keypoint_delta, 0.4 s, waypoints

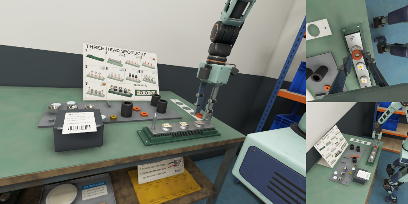R 223 197 538, 0 100 0, 43 0 -90, 35. Base. Camera 291, 5 33 94, 99 -15 0

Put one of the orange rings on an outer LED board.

R500508500507501485494501514 B500500500
